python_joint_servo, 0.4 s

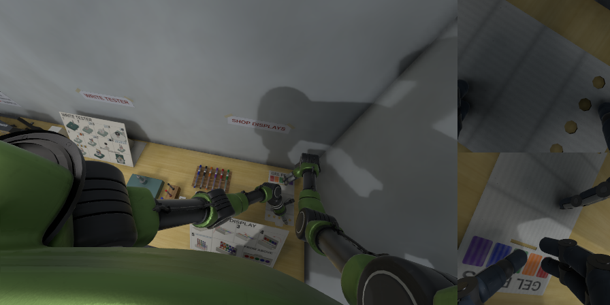R joints 4 18 56 -11 -66 -127, 526 -221 66, -27 36 -89, -53 71 45, 13, tips 0 -15 146, 12 14 147, -12 14 147. L joints -47 23 36 50 -59 44, 373 -209 17, 21 -28 -94, -85 -53 -3, 126, tips 0 77 145, 12 -74 147, -12 -75 146. Torso joints 832. Base. Camera 97 16 1020, 48 13 -87, 26 -97 0
right.servo_j([0.064, 0.310, 0.983, -0.190, -1.150, -2.214])
right.gripper.move(0.013)
right.move_thumb(0.000, -0.015, 0.146)
right.move_index(0.012, 0.014, 0.147)
right.move_middle(-0.012, 0.014, 0.147)
left.servo_j([-0.824, 0.393, 0.621, 0.872, -1.032, 0.768])
left.gripper.move(0.126)
left.move_thumb(0.000, 0.077, 0.145)
left.move_index(0.012, -0.074, 0.147)
left.move_middle(-0.012, -0.075, 0.146)
torso.move(0.832)
base.move(0.000, 0.000, 0.000)

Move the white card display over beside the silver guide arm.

right.servo_j([0.064, 0.312, 0.982, -0.190, -1.151, -2.214])
right.move_thumb(0.000, -0.016, 0.145)
right.move_index(0.012, 0.015, 0.147)
right.move_middle(-0.012, 0.015, 0.147)
left.servo_j([-0.696, 0.362, 0.659, 0.749, -1.297, 0.513])
left.move_thumb(0.000, 0.074, 0.146)
left.move_middle(-0.012, -0.073, 0.147)
